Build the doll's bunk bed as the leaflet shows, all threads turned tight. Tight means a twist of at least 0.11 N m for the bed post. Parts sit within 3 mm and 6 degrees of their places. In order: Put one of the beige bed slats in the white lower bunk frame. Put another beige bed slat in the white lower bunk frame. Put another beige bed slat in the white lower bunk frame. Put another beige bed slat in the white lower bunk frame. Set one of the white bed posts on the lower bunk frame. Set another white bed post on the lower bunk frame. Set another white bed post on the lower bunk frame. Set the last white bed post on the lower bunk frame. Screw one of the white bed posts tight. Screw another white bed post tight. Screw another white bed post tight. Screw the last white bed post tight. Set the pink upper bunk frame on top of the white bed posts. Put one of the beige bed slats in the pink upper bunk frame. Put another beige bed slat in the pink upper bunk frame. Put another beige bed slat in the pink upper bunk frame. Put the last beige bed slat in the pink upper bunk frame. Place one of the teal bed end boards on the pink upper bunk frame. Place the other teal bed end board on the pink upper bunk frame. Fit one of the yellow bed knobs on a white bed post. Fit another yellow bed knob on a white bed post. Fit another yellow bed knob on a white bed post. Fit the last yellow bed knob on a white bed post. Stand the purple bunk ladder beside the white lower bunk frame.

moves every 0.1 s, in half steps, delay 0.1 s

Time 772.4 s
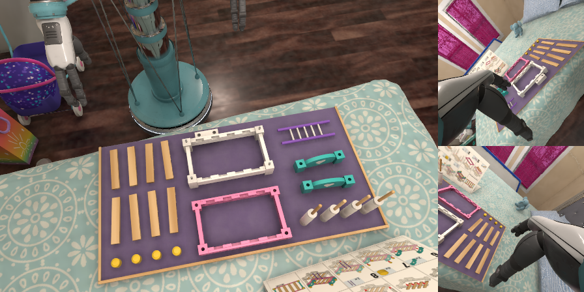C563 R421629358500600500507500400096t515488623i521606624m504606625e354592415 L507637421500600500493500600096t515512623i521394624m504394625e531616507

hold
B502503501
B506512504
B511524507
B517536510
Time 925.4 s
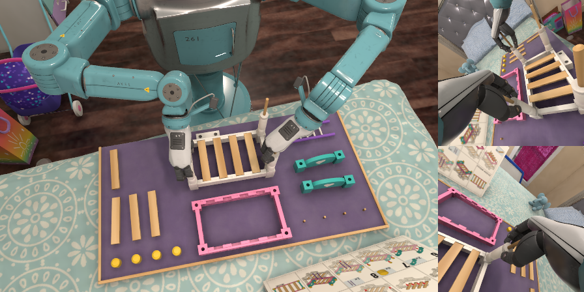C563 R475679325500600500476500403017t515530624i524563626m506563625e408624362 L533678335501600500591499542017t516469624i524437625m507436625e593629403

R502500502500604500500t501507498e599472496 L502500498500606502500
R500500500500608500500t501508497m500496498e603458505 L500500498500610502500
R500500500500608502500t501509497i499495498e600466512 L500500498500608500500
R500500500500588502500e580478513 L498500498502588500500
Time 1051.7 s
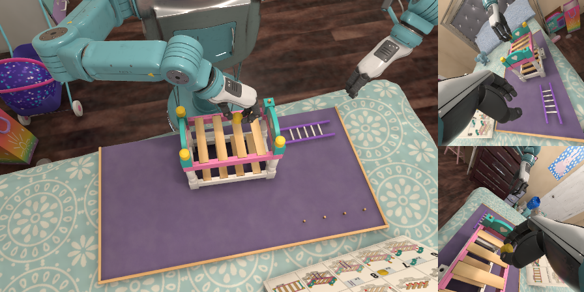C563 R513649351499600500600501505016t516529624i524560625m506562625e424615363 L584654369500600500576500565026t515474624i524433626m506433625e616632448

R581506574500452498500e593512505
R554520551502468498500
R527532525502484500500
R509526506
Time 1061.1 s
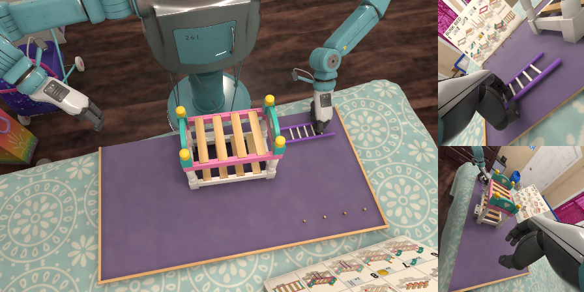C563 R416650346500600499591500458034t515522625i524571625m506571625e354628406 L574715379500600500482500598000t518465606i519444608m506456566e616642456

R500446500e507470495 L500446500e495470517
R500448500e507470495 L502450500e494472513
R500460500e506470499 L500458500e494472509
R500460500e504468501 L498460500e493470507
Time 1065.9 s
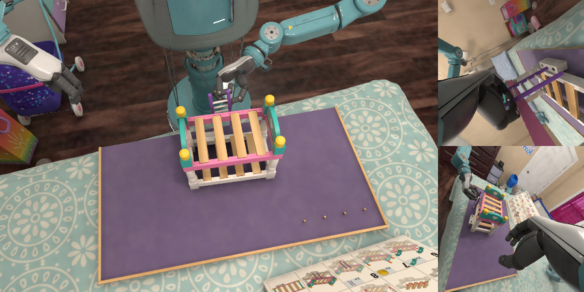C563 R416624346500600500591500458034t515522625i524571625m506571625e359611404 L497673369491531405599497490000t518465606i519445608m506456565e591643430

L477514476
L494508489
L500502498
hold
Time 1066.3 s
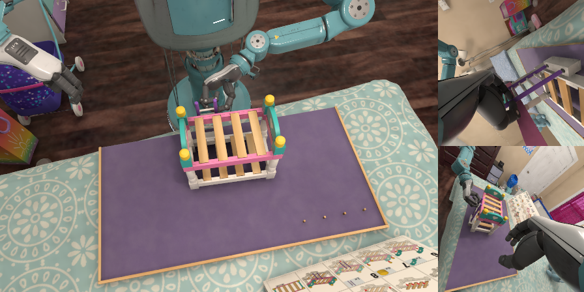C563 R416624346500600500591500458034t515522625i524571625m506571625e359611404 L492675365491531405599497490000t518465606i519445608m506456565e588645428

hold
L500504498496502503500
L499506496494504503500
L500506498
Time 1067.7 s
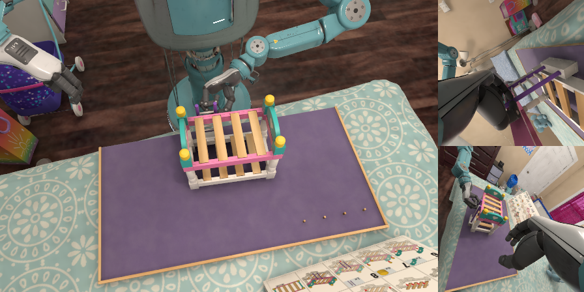C563 R416624346500600500591500458034t515522625i524571625m506571625e359611404 L492679364490529405599498489000t518465606i519445608m506456565e587649430

L500510500
L500510502
L500510502
L500510500498500500500
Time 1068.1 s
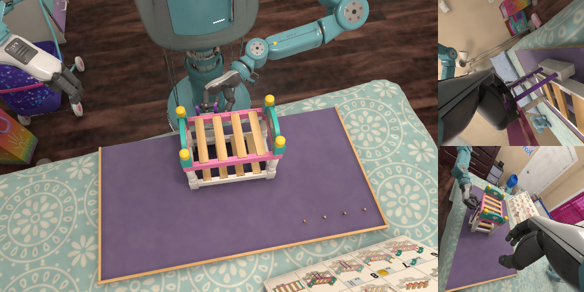C563 R416624346500600500591500458034t515522625i524571625m506571625e359611404 L492681365490529405599498489000t518465606i519445608m506456565e587650431

L500510500
L500512500
L500510500
L500508500e500500498
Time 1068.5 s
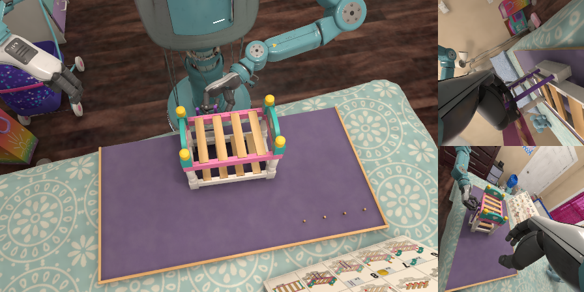C563 R416624346500600500591500458034t515522625i524571625m506571625e359611404 L492683364490528404599498489000t518465606i519445608m506456565e586652433

hold
hold
hold
Lt500498499i501503498
Lt500499500i500501500
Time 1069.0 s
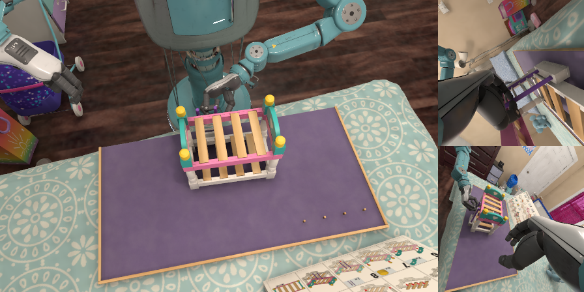C563 R416624346500600500591500458034t515522625i524571625m506571625e359611404 L492683364490528404599498489000t518465606i519445608m506456565e586652432

Lt500501500i500499500
Lt500502500
Lt500503500i500498499
Lt500504500i499495500m500500501
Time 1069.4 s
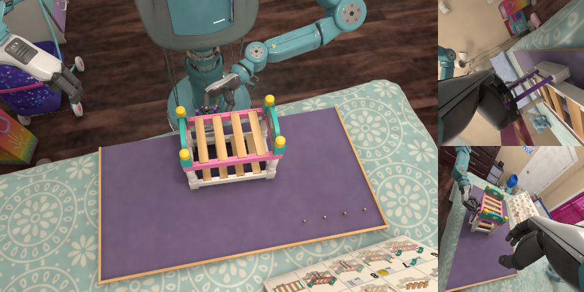C563 R416624346500600500591500458034t515522625i524571625m506571625e359611404 L492683364490528404599498489001t518466606i519444608m506456565e586652432

Lt500506501i499491500m500501505
Lt500503500m500501507
Lm500500506
Lm500500505
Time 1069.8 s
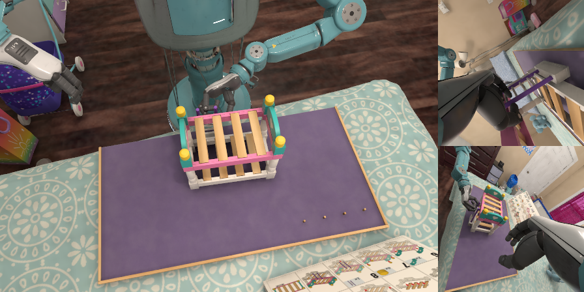C563 R416624346500600500591500458034t515522625i524571625m506571625e359611404 L492683364490528404599498489010t518471607i518436608m506457570e586652432

L500500502
L501496516
L504490532
L505488540
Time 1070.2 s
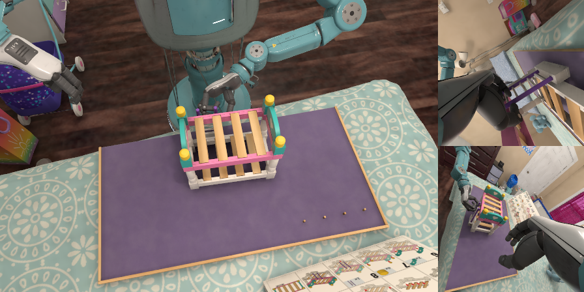C563 R416624346500600500591500458034t515522625i524571625m506571625e359611404 L492683367490528404599498489010t518471606i518435608m506457574e588652434

L503490536
L502494522
hold
hold
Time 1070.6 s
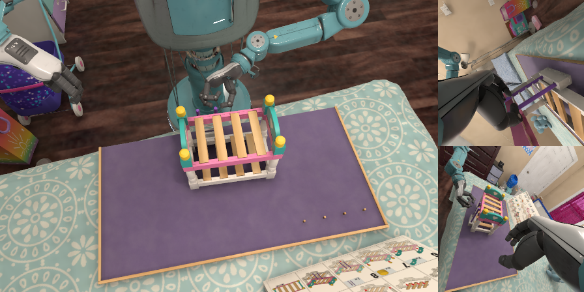C563 R416624346500600500591500458034t515522625i524571625m506571625e359611404 L493681373490528404599498489010t518471606i518435608m506457574e589652436

hold
hold
L523500504t499506501i499495500
L550500509t498510500i498489500
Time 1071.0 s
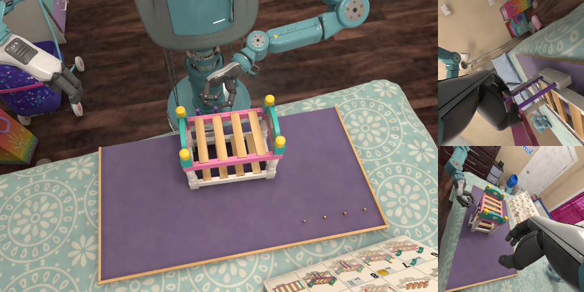C563 R416624346500600500591500458034t515522625i524571625m506571625e359611404 L493681373490528404599498489010t518471606i518435608m506457574e591651438

L586500512t497511500i498489500
L611500516
L623500518t500504500
L623500518e543462610
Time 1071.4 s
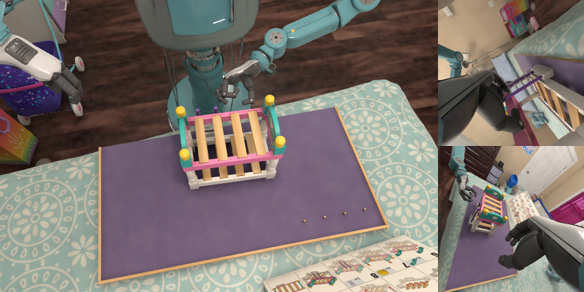C563 R416624346500600500591500458034t515522625i524571625m506571625e359611404 L513681376490528405599498489027t515482607i516424608m506457574e603643455

L598500514e524478593
L571500507502498500500
L553498502
R500500500 L553496502502498502500e479528571
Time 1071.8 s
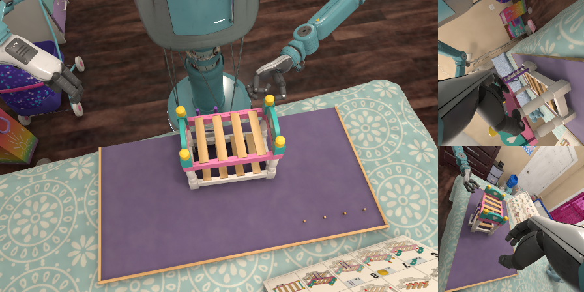C563 R416624346500600500591500458034t515522625i524571625m506571625e359611404 L532681378490529405599498489028t516483607i516423608m506457574e606641472

L560496503504496501500e483518562
L584484492515488505500
L605466476528482509500
L601454463539478513500e545400469
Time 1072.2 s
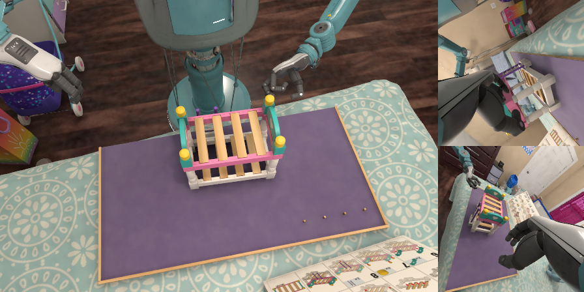C563 R416624346500600500591500458034t515522625i524571625m506571625e359611404 L548679378494537407600502494028t516483607i516423608m506457574e608635479

L584452458543474514500e533414461
L575450453546472516500e519444462
L574448451548470517500e509474462
L565454457543474514500
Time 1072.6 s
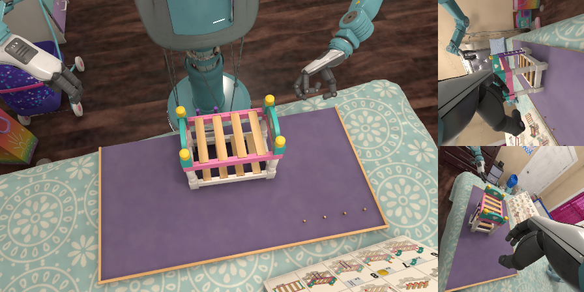C563 R416624346500600500591500458034t515522625i524571625m506571625e359611404 L566669369504565424598511515028t516483607i516423608m506457574e613623471

L547466469532480510500
L527482483518488507500
hold
L502498498
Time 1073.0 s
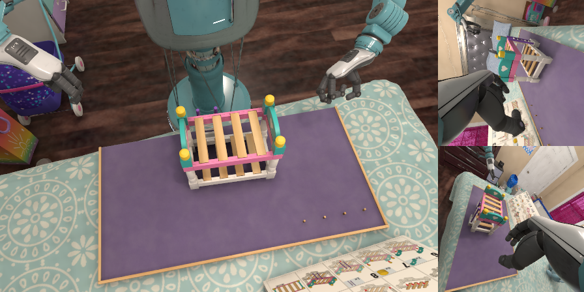C563 R416624346500600500591500458034t515522625i524571625m506571625e359611404 L575664364508579439595513529028t516483607i516423608m506457574e612624466

L498500500500500500500
hold
hold
L500500500
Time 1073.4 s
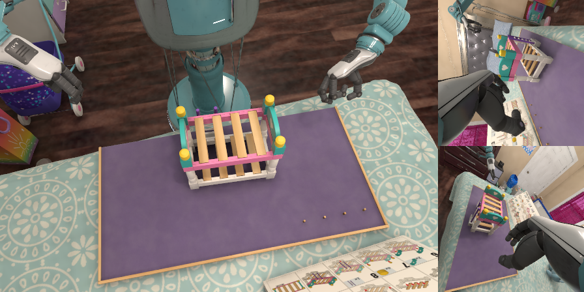C563 R416624346500600500591500458034t515522625i524571625m506571625e359611404 L575664364508579439595513529028t516483607i516423608m506457574e612624466

hold
hold
hold
hold
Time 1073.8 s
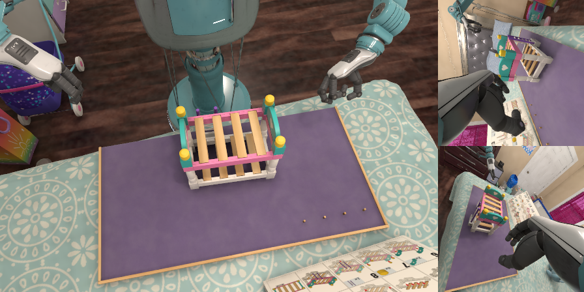C563 R416624346500600500591500458034t515522625i524571625m506571625e359611404 L575664364508579439595513529028t516483607i516423608m506457574e612624466

done
